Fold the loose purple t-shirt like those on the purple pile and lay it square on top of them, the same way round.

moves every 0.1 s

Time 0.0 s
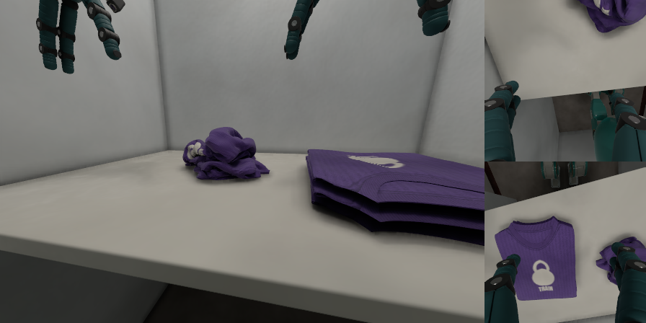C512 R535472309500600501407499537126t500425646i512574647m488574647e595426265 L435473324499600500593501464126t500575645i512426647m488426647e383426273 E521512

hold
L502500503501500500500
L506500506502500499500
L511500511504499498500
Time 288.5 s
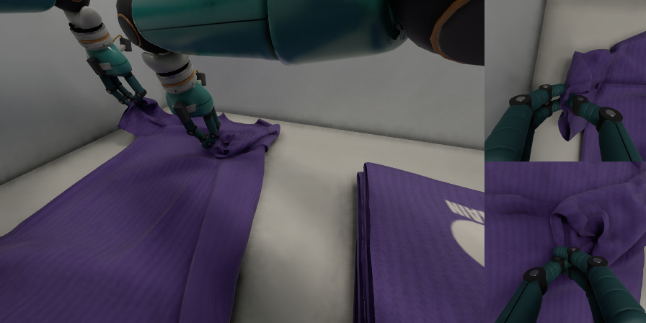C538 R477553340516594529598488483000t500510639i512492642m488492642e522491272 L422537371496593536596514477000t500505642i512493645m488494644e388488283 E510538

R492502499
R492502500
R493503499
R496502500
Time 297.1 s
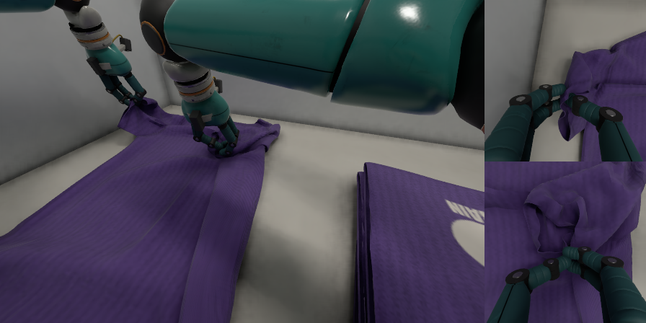C538 R485555335515595529597492477000t500499636i512504641m488508642e536500273 L422537371496593536596514477000t500505642i512493645m488494644e388488283 E510538

Rt500500503i500499501m500495500
Rt500493505i500505502m500502501
Rt500485507i500511504m500508503
Rt500483507i500512505m500511504
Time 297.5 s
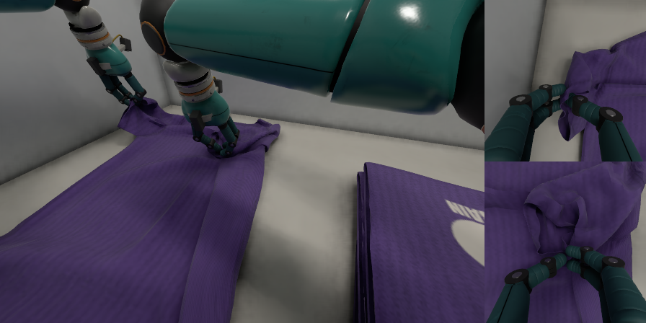C538 R485555335515595529597492477004t500490643i512511644m488511645e536500273 L422537371496593536596514477000t500505642i512493645m488494644e388488283 E510538

Ri500509503m500509503
hold
Rt500501500i500499500m500499500
Rt500505498i500496499m500496499
Rt500512495i500491497m500491497
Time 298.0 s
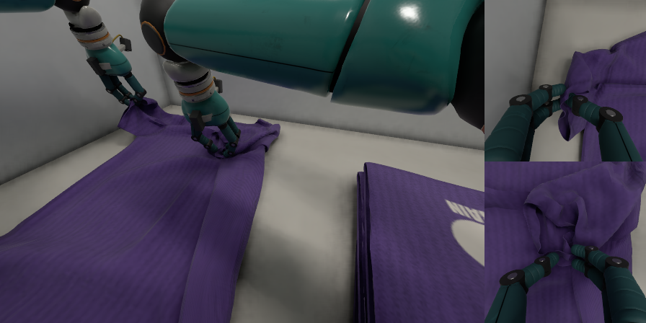C538 R485555335515595529597492477015t500484645i512515646m488516646e536500273 L422537371496593536596514477000t500505642i512493645m488494644e388488283 E510538

Rt500517493i500487495m500487495
Rt500522489i500482492m500482492
Rt500519490i500484493m500484493
Rt500516491i500486494m500485494
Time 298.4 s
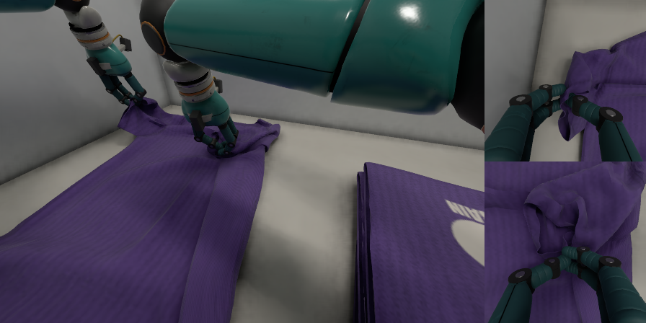C538 R485555335515595529597492477000t500500638i512503641m488504642e536500273 L422537371496593536596514477000t500505642i512493645m488494644e388488283 E510538

Rt500513493
Rt500514492i500486494m500486494
Rt500515491i500485493m500485493
Rt500516490m500485492
Ri500485492m500485492
Rt500517490i500485492m500484492
hold
Rt500517489i500484492
Rt500518488
Ri500483491m500483490
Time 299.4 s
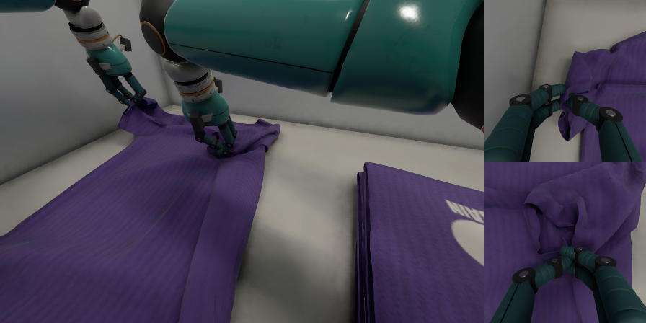C538 R485555335515595529597492477000t500502640i512501643m488501643e536500273 L422537371496593536596514477000t500505642i512493645m488494644e388488283 E510538

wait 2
R499500500
R497499499
R495498499
R494498499
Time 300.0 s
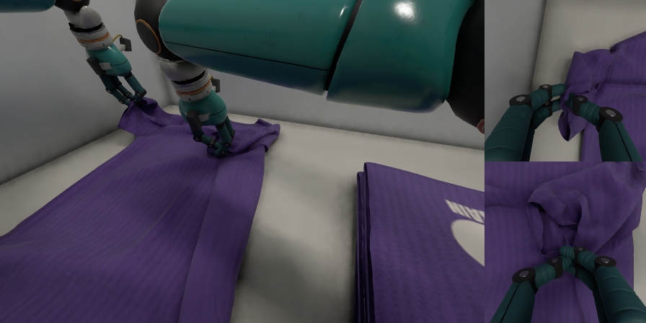C538 R484554335515595529597492477000t500502640i512501643m488501643e535500273 L422537371496593536596514477000t500505642i512493645m488494644e388488283 E510538

R492498499
R491498499
R491498498
R491499498
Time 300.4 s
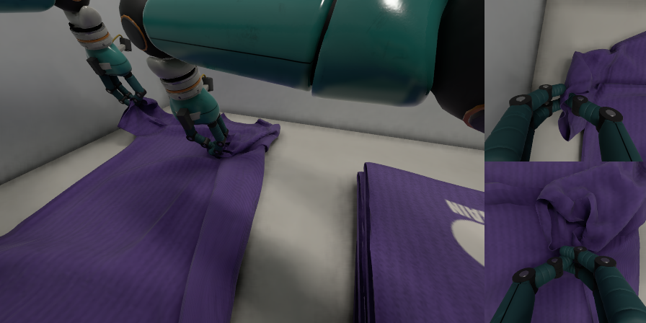C538 R480554334515595529597492477000t500502640i512501643m488501643e532499273 L422537371496593536596514477000t500505642i512493645m488494644e388488283 E510538

R491500499
R495500499
hold
hold
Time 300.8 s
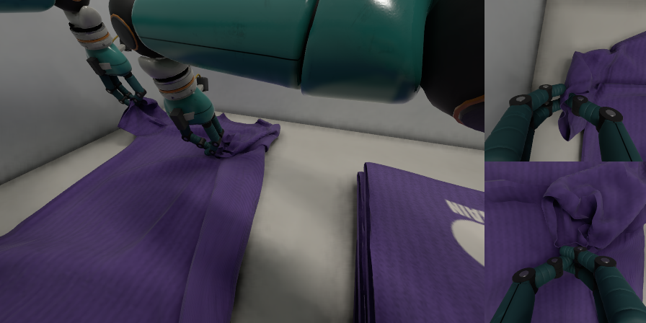C538 R478554334515595529597492477000t500502640i512501643m488501643e529498272 L422537371496593536596514477000t500505642i512493645m488494644e388488283 E510538

R500497499t500517489i500484491m500484491 L501499500
R501494498t500514491i500487493m500487493 L501498500
R502491497t500507495i500493496m500492496 L503497499
R503489495t500495501i500504501m500503501 L504496499
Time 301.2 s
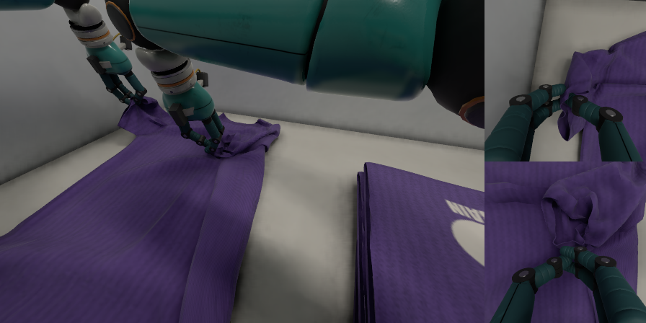C538 R479551333515595529597492477000t500500640i512501644m488502644e531498273 L422536370496593536596513477000t500505642i512493645m488494644e389488283 E510538

R503485494t500484504i500513503m500512503 L504495499
R503484494i500512503m500512503 L505495499
R504484494t500484504i500513503m500513503 L505495499
R506485494m500508501 L506495499
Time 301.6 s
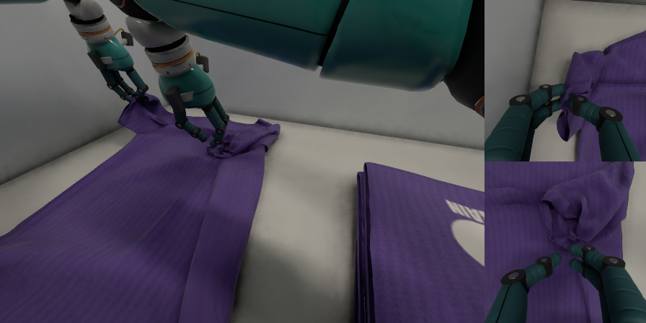C538 R480544330514595529597492477013t500484644i512514647m488514647e534498274 L424534370496593536596514477000t500505642i512493645m488494644e389487284 E510538

R507486494501499500500t500495501i500505500 L506494499
R508487495t500497501i500503500m500503500 L507494499500501499500
R509487495502499500500 L507495498500502499500
R510487495502498501500t500498500i500502500m500502500 L506495498500502499500
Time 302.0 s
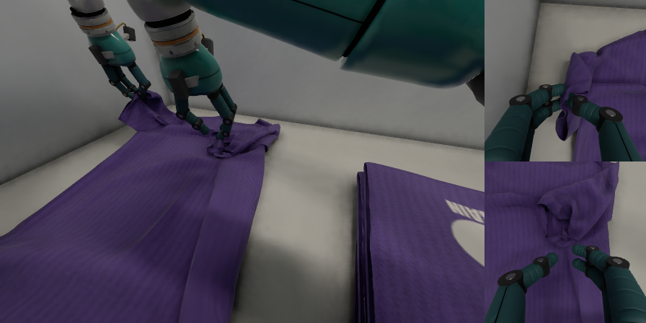C538 R484538328514594532597493479020t500481645i512518647m488518647e539499275 L427532369497593537596513475000t500505642i512493645m488494644e389486284 E510538

R511488494502498501500t500499500 L506494498500501499500
R512488494502498500500t500499500e517500502 L507494498500501499500
R512488494502498500500i500501500e516499502 L508495498500502499500
R513488494502499500500t500498501i500502500m500502500e516500501 L508494498500502498500
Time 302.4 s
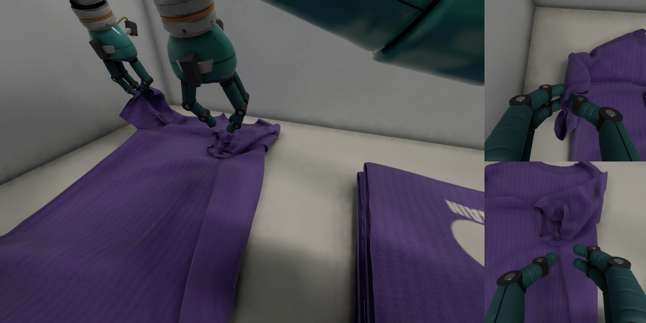C538 R489532326512593535598495482023t500480645i512519647m488519647e547499275 L430529368499593537596511473000t500505642i512493645m488494644e389486285 E510538

R514489493502499500500 L507494498
R514489493502498500500t500498500m500502499 L507494498500501499500
R514489493502498501500i500501500 L508495498500502499500
R515489494503498501500t500498500i500502500m500502500 L509494497500502499500
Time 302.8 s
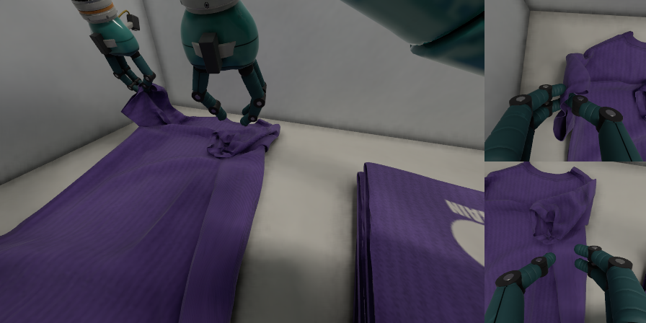C538 R495527323509592539599497484026t500478646i512521647m488521646e554501275 L434527367502593537595510471000t500505642i512493645m488494644e390485285 E510538

R515490494 L509494497500502499500
R515490493502499500500t500498500i500502500m500502500 L509495498500502499500
R515490493502498500500 L508496498500502499500
R515490493502498500500t500498500i500502500m500502500 L509496497500501499500
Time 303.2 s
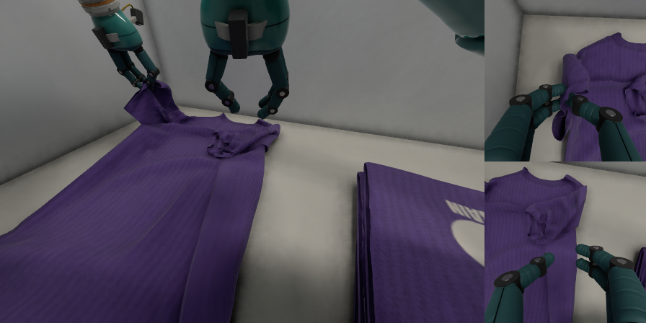C538 R502523320508590542599497487030t500476646i512523647m488523646e561501275 L438524366504593537594508468000t500505642i512493645m488494644e390485286 E510538

R515490494502499500500m500502500 L509495497500501499500
R516491494502499501500t500498500i500502500m500502500e518498498 L510496497500502499500
R515492494502498501500m500502500e519497499 L510497497500502499500
R515492494503498500500t500498500i500502500m500502500e518496498 L510497496500501499500
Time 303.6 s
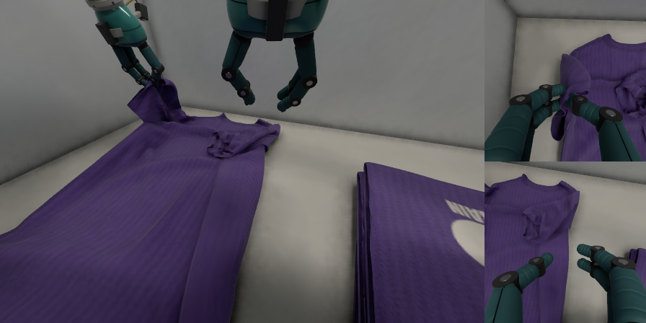C538 R508519317506589546599499489034t500474646i512525647m488525647e568501274 L442523365506593537594507466000t500505642i512493645m488494644e391484286 E510538

R514492494503498500500e517496498 L510497496500501498500
R514491495t500498500i500503500m500502500e516496497 L511496497500502498500
R514493495502499500500e515498497 L511500497500502499500
R513492495502498500500t500498500m500502500e515498497 L511499497
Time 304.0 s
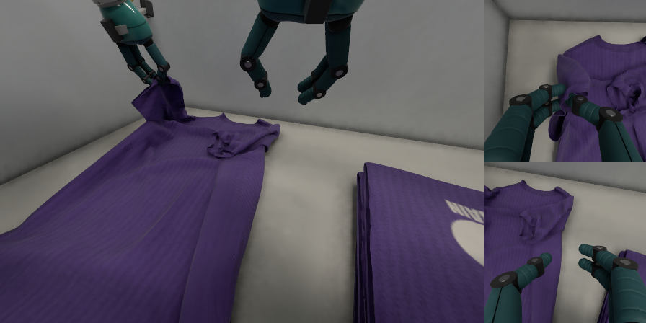C538 R515515315505587549600500491039t500472646i512528647m488527647e575500273 L447522363509593537593505464000t500505642i512493645m488494644e392485287 E510538

R513493496502498501500e514498496 L512500496500501499500
R513492497502498500500 L513500496500502499500
R514492497501498500500 L514501496500502499500
R515493497501498500500t500499500i500501500m500501500 L515502495500502499500
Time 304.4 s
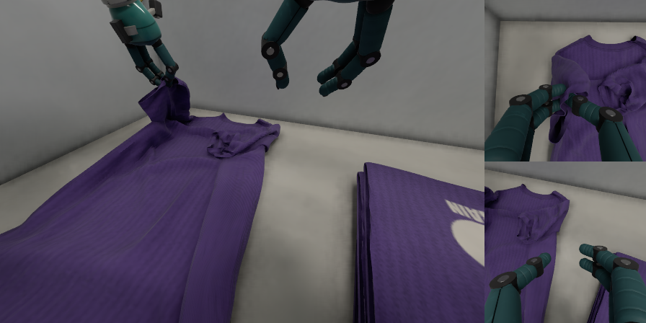C538 R520512314503586551600500494040t500471646i512528647m488528647e582499271 L452522361511592536592504462000t500505642i512493645m488494644e394485288 E510538

R515493497501498500500 L516503495500502499500
R515492498501498500500m500501500 L517503494500502499500
R515492499501498500500 L517503494500502499500
R516493499502498500500t500499500i500501500m500501500 L517504494501502499500
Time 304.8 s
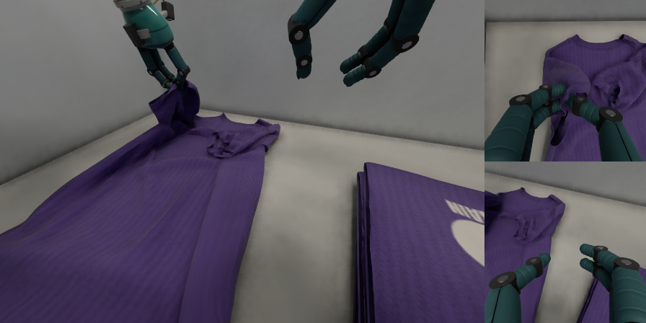C538 R527508313501585553600501498042t500470646i512529647m488529647e588498268 L460524359513592536591503459000t500505642i512493645m488494644e397487289 E510538

R515494499502498499500e517495493 L518505494
R514494499501498500500t500499500m500501500e518489494 L519506494500501499500
R513494500501498500500e517490494 L518506494500502498500
R512495500501498500500t500499500i500501500m500501500 L518506494500502498500
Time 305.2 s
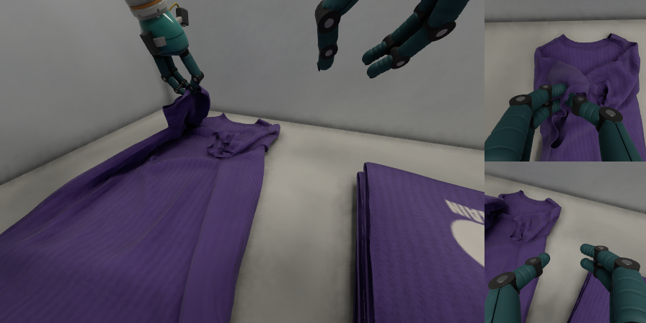C538 R533506313499584555600500501044t500469646i512529647m488530647e595495265 L468526356516592536590501457000t500505642i512493645m488494644e400489290 E510538

R510496499502498500500 L517506495500502499500
R508496499502498500500t500499500i500502500m500501500 L517506495500502499500
R506498500501498500500 L515507494500502499500
R503499500501498500500 L515507495500502499500
